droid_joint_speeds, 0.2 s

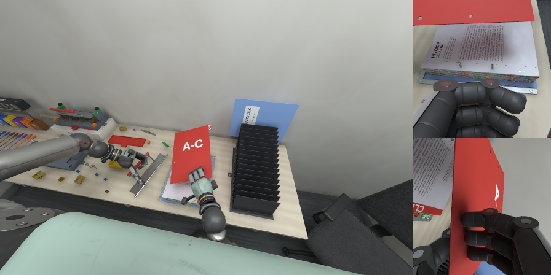R joints -6 14 -71 118 47 -27 -32, 405 110 215, 84 44 -32, 10 46 88, 0, tips 0 -23 145, 23 -12 128, 0 -12 128, -23 -12 129. L joints 29 81 -61 92 -42 39 102, 420 366 154, 15 -76 -64, -99 -8 -14, 55, tips 0 94 133, 23 22 98, 0 22 98, -23 22 98. Torso joints 855. Base. Head 10 50. Camera 128 16 797, 63 11 -77, 17 -98 0

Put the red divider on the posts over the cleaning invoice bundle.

[-0.42, -0.30, -0.09, -0.43, 0.38, 0.51, 0.30, 1.00, 0.000, 0.000, 0.000, 0.000, 0.000, 0.000, 0.000, 0.000, 0.000, 0.000, 0.000, 0.000, 0.00, 0.00, 0.00, 0.00, 0.00, 0.00, 0.00, 0.57, 0.000, 0.000, 0.000, 0.000, 0.000, 0.000, 0.000, 0.000, 0.000, 0.000, 0.000, 0.000, 0.000, 0.000, 0.000, 0.00, 0.00, 0.00]
